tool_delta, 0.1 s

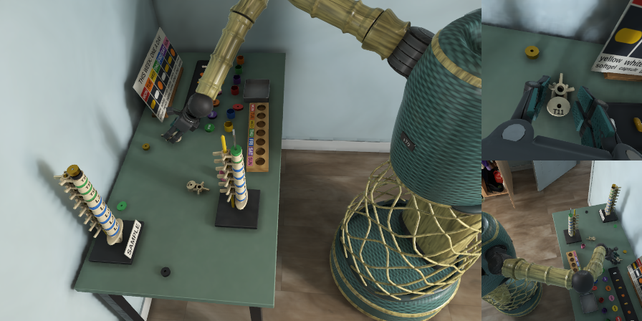R -337 1029 1012, -60 77 21, 32 0 95, 52. Base. Camera 1063, -5 77 64, 100 7 0

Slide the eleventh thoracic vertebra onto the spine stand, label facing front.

R500500500500500500476
